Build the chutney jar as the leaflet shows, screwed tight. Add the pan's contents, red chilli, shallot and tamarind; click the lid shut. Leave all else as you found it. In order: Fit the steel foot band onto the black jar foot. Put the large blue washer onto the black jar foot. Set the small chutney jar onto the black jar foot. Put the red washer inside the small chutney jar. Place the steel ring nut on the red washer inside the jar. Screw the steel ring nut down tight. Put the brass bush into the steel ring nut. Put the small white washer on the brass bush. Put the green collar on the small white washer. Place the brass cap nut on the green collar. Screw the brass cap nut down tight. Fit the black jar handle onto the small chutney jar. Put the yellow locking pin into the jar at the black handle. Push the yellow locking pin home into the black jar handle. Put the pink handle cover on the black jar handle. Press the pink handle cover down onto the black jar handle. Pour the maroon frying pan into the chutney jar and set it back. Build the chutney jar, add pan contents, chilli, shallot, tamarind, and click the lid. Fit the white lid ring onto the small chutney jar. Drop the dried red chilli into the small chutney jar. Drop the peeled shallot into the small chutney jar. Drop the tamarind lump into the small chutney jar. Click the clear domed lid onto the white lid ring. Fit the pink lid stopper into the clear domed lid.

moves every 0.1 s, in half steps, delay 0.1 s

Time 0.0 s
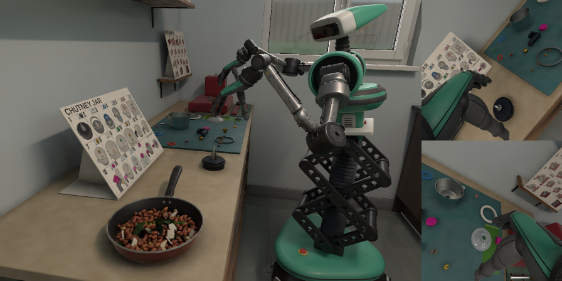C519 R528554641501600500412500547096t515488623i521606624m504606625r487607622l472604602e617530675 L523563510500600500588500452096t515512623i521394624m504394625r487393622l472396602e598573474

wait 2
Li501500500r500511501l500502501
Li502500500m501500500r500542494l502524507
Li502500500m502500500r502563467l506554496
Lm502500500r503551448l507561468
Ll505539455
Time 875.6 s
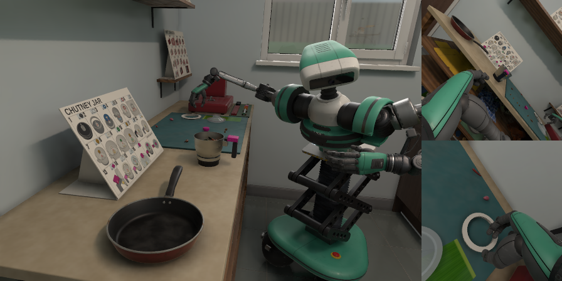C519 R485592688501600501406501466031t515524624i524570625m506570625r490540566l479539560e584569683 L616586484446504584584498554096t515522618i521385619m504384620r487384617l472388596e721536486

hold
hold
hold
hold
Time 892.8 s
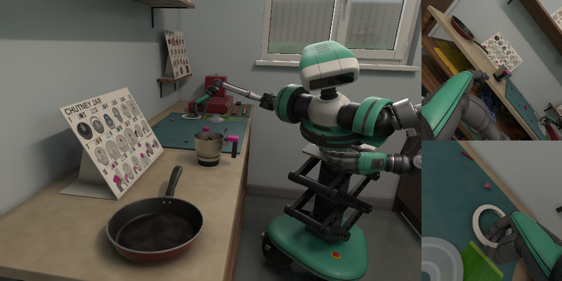C519 R488607684500600500400500491009t515533624i524555625m507557625r490543556l478542551e592583684 L616586484446504584584498554096t515522618i521385619m504384620r487384617l472388596e721536486

hold
hold
hold
Rt502515496i498492497m499495498
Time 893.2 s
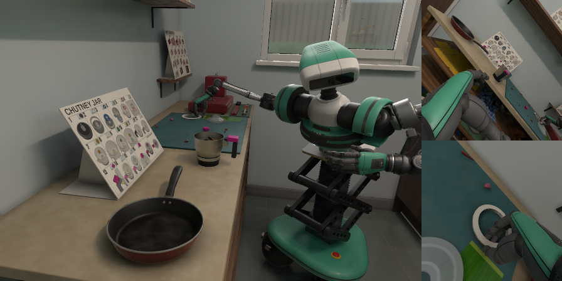C519 R488607684500600500400500491009t515533624i524555625m507557625r490543556l478542551e592583684 L616586484446504584584498554096t515522618i521385619m504384620r487384617l472388596e721536486

hold
hold
hold
hold
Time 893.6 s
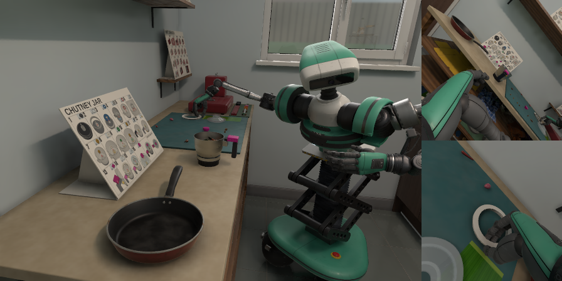C519 R488606684500600500400500491009t515533625i523556625m506557625r490543556l478542551e592583684 L616586484446504584584498554096t515522618i521385619m504384620r487384617l472388596e721536486

hold
hold
hold
hold
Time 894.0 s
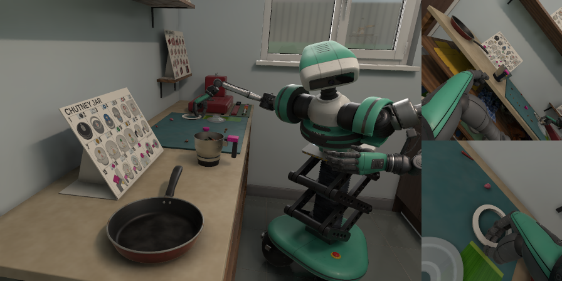C519 R488606684500600500400500491008t515533625i523556625m506558625r490543556l478542551e592583684 L616586484446504584584498554096t515522618i521385619m504384620r487384617l472388596e721536486

hold
hold
hold
hold
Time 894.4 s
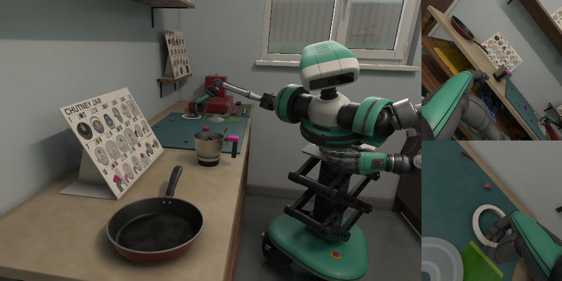C519 R488606684500600500400500491009t515533625i523556625m506558625r490543556l478542551e592583684 L616586484446504584584498554096t515522618i521385619m504384620r487384617l472388596e721536486

hold
hold
hold
hold
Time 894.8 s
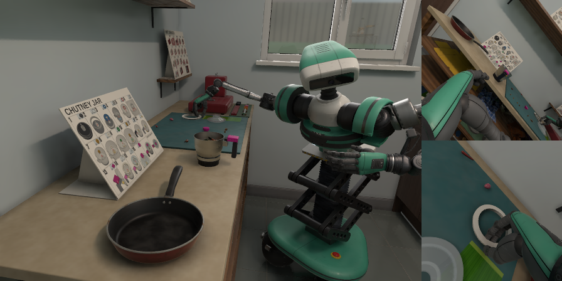C519 R488606684500600500400500491009t515533625i523556625m506557625r490543556l478542551e592583684 L616586484446504584584498554096t515522618i521385619m504384620r487384617l472388596e721536486

hold
hold
hold
hold
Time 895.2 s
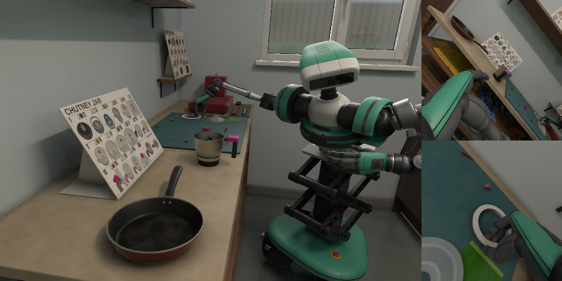C519 R488606684500600500400500491009t515533625i523556625m506558625r490543556l478542551e592583684 L616586484446504584584498554096t515522618i521385619m504384620r487384617l472388596e721536486

hold
hold
hold
hold
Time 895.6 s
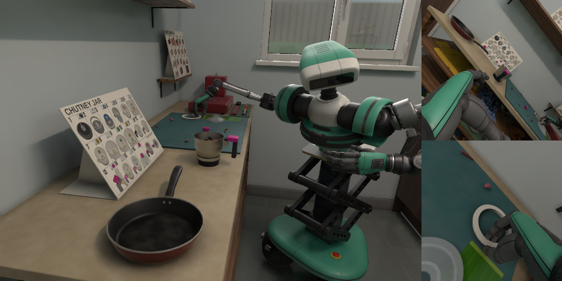C519 R488606684500600500400500491009t515533625i523556625m506558625r490543556l478542551e592583684 L616586484446504584584498554096t515522618i521385619m504384620r487384617l472388596e721536486

hold
hold
hold
hold
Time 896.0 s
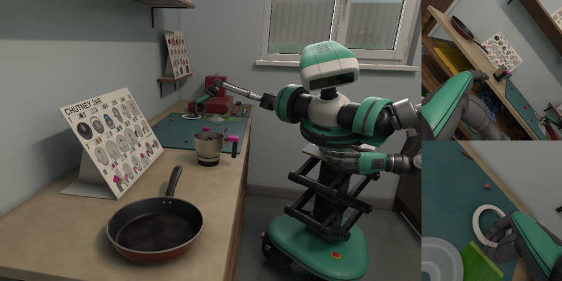C519 R488606684500600500400500491009t515533625i523556625m506558625r490543556l478542551e592583684 L616586484446504584584498554096t515522618i521385619m504384620r487384617l472388596e721536486

hold
hold
hold
hold
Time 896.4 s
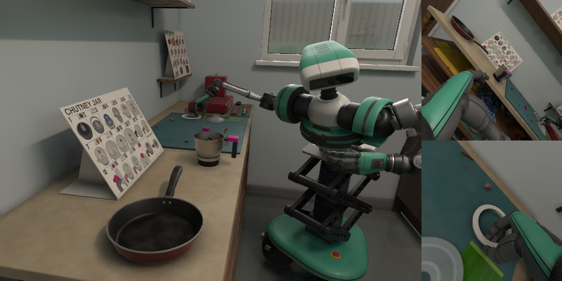C519 R488606684500600500400500491009t515533625i523556625m506558625r490543556l478542551e592583684 L616586484446504584584498554096t515522618i521385619m504384620r487384617l472388596e721536486

hold
hold
hold
hold
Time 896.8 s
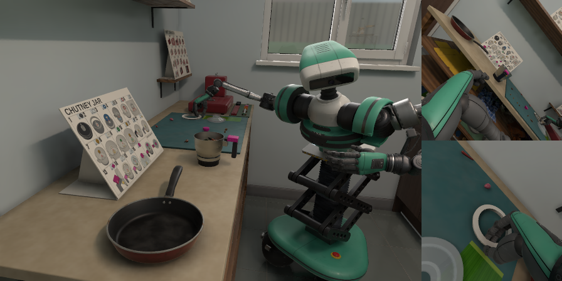C519 R488606684500600500400500491009t515533625i523556625m506558625r490543556l478542551e592583684 L616586484446504584584498554096t515522618i521385619m504384620r487384617l472388596e721536486

hold
hold
hold
hold
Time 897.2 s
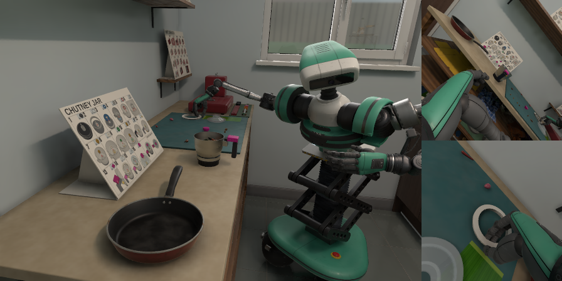C519 R488606684500600500400500491009t515533625i523556625m506558625r490543556l478542551e592583684 L616586484446504584584498554096t515522618i521385619m504384620r487384617l472388596e721536486

hold
hold
hold
hold
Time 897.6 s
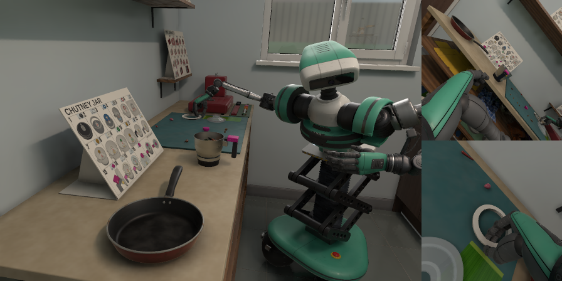C519 R488606684500600500400500491009t515533625i523556625m506558625r490543556l478542551e592583684 L616586484446504584584498554096t515522618i521385619m504384620r487384617l472388596e721536486

hold
hold
R502482498i499491497
R503460490500498500500
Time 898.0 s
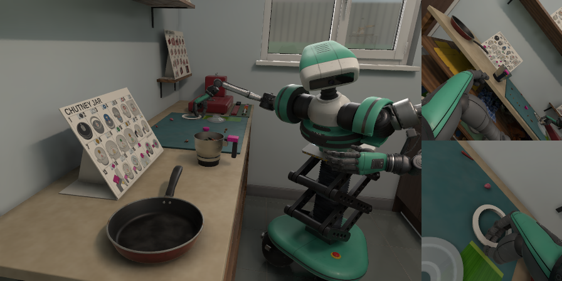C519 R488606684500600500400500491009t515533625i523556625m506558625r490543556l478542551e592583684 L616586484446504584584498554096t515522618i521385619m504384620r487384617l472388596e721536486

R506436469500496500500
R508418449500492500500
R511406435500490500500
R512406423500490500500e467478495
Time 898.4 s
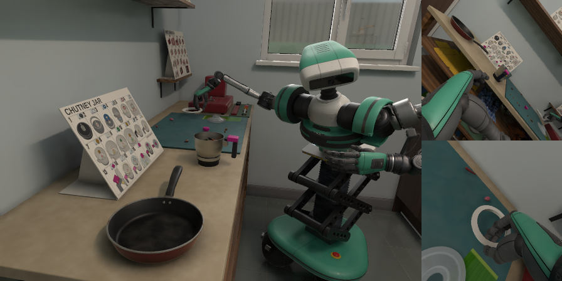C519 R490592676500600500401500487009t515533625i524555626m506558625r490543556l478542551e589581684 L616586484446504584584498554096t515522618i521385619m504384620r487384617l472388596e721536486

R513418411500490498500e463476493
R516434400500488498500e461476491
R517456388500488500500
R518476382500490500500t503514495i497490496
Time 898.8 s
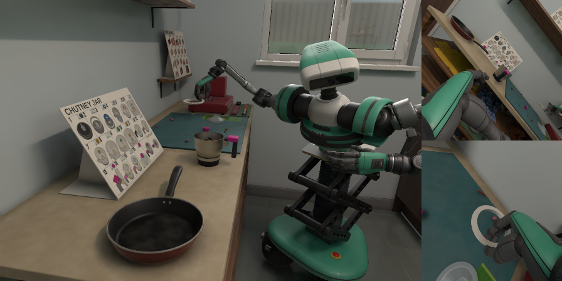C519 R492576656500600500402500479009t515533625i524555626m506558625r490543556l478542551e581577682 L616586484446504584584498554096t515522618i521385619m504384620r487384617l472388596e721536486

R518490380500490498500
R518496378500490498500
R518500376498488500500
R520500378498488500500
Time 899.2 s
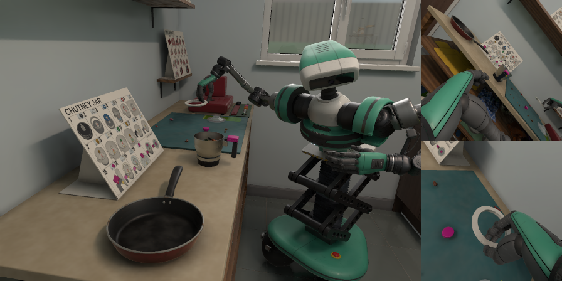C519 R496574630500600501404500472008t516533624i523555626m506558625r490543556l478542551e574575680 L616586484446504584584498554096t515522618i521385619m504384620r487384617l472388596e721536486

R520498378500490500500
R518498378500490500500
R518500378500490500500
R518500378498490500500
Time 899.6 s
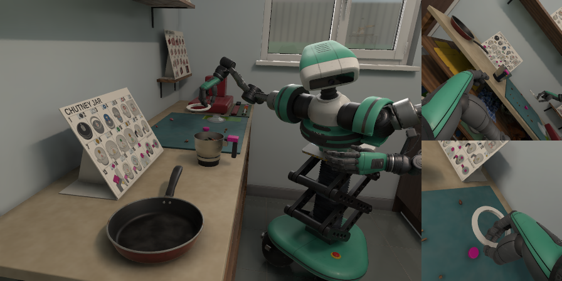C519 R500574604500600501406500465008t516533624i523555626m506558625r490543556l478542551e564570674 L616586484446504584584498554096t515522618i521385619m504384620r487384617l472388596e721536486

R518498378498488500500
R518498378500488500500
R518498378500490500500e436470431
R520500378498490500500
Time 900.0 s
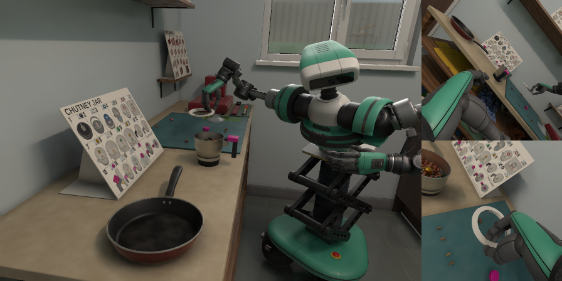C519 R504574577500600501410501457008t516533624i523555626m506558625r490543556l478542551e551563663 L616586484446504584584498554096t515522618i521385619m504384620r487384617l472388596e721536486

R520500378498490500500t501514496m500495498
R518498378498490502500
R518498378500488502500
R518500378500488500500
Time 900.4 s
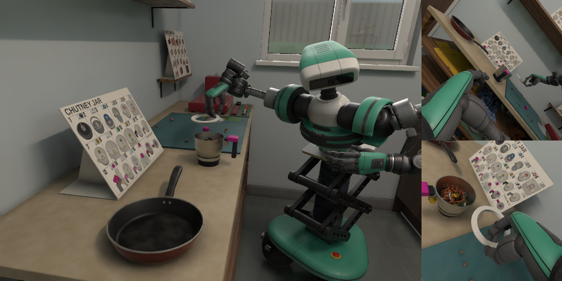C519 R508574551500600500413500450009t515533624i523555625m506558625r490543556l478542551e539556645 L616586484446504584584498554096t515522618i521385619m504384620r487384617l472388596e721536486

R518500378498490500500
R518500382498490500500
R514506403498492502500
R510514429498494502500
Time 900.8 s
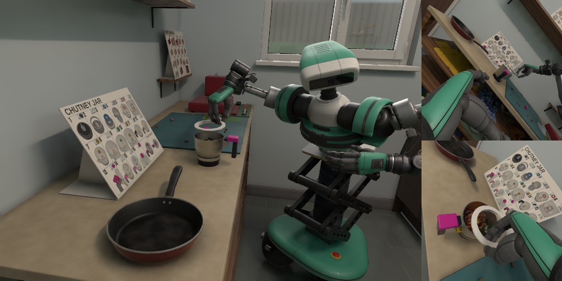C519 R512574525501600501417501444009t515533624i523555625m506558625r490543556l478542551e534550624 L616586484446504584584498554096t515522618i521385619m504384620r487384617l472388596e721536486

R505512463
R501504490
hold
hold
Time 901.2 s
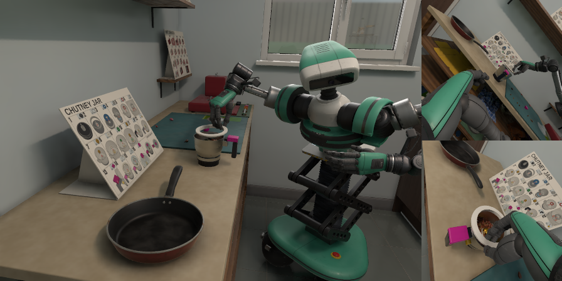C519 R513576518500600500418500442009t515533624i523555625m506558625r490543556l478542551e534548616 L616586484446504584584498554096t515522618i521385619m504384620r487384617l472388596e721536486

hold
Rt503514496m500494497
hold
hold
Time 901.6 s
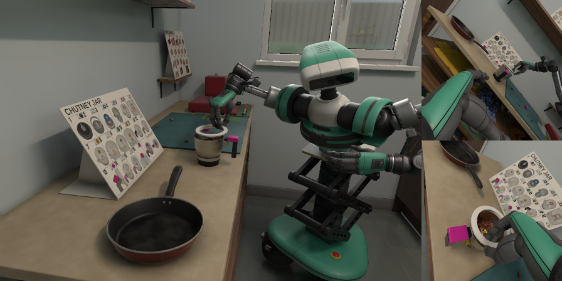C519 R513576519500600500418500442008t515533624i523555625m507558625r490543556l478542551e534549616 L616586484446504584584498554096t515522618i521385619m504384620r487384617l472388596e721536486

hold
hold
hold
hold
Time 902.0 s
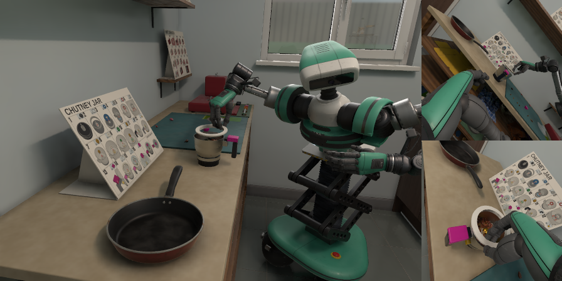C519 R513576519500600500418500442008t515533624i523555625m507558625r490543556l478542551e534549616 L616586484446504584584498554096t515522618i521385619m504384620r487384617l472388596e721536486

hold
hold
hold
hold
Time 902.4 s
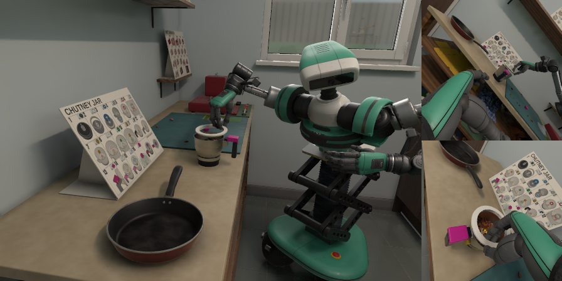C519 R513576519500600500418500442008t515533624i523555625m507558625r490543556l478542551e534549616 L616586484446504584584498554096t515522618i521385619m504384620r487384617l472388596e721536486

hold
hold
hold
hold
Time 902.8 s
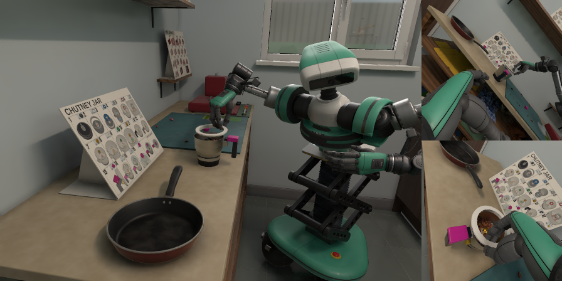C519 R513576519500600500418500442008t515533624i523555625m507558625r490543556l478542551e534549616 L616586484446504584584498554096t515522618i521385619m504384620r487384617l472388596e721536486

hold
hold
hold
hold
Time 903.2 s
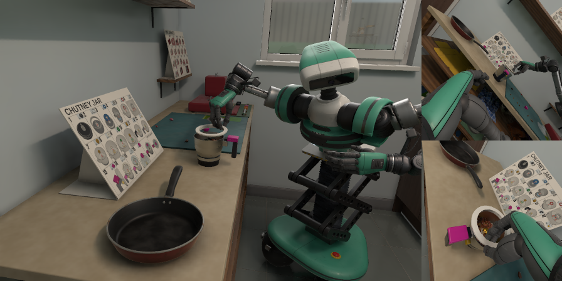C519 R513576519500600500418500442008t515533624i523555625m507558625r490543556l478542551e534549616 L616586484446504584584498554096t515522618i521385619m504384620r487384617l472388596e721536486

hold
hold
hold
Rt504514496
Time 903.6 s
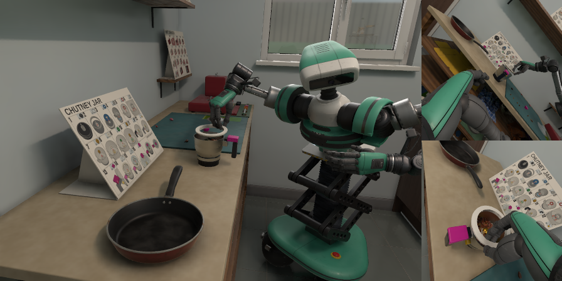C519 R513576519500600500418500442008t515533624i523555625m507558625r490543556l478542551e534549616 L616586484446504584584498554096t515522618i521385619m504384620r487384617l472388596e721536486

hold
hold
hold
hold
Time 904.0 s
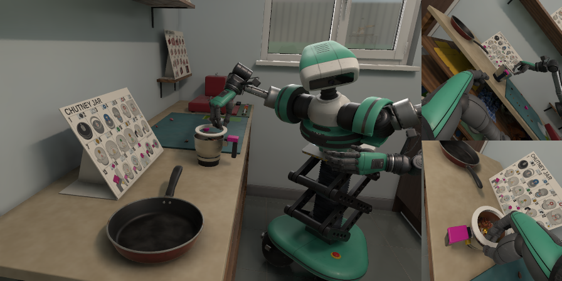C519 R513576519500600500418500442008t516532624i523555625m507557625r490543556l478542551e534549616 L616586484446504584584498554096t515522618i521385619m504384620r487384617l472388596e721536486

hold
hold
hold
hold
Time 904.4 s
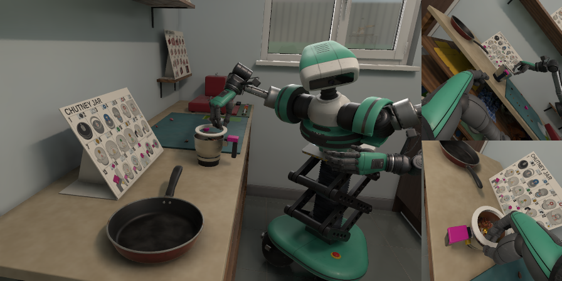C519 R513576519500600500418500442008t516532624i523555625m507557625r490543556l478542551e534549616 L616586484446504584584498554096t515522618i521385619m504384620r487384617l472388596e721536486

hold
Rt502514496m499495498
hold
hold
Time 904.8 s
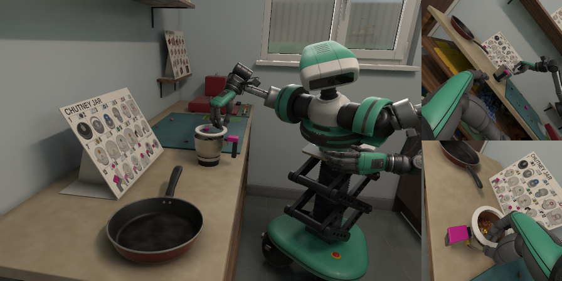C519 R513576519500600500418500442009t516532624i523555625m506557625r490543556l478542551e534549616 L616586484446504584584498554096t515522618i521385619m504384620r487384617l472388596e721536486

hold
hold
hold
hold
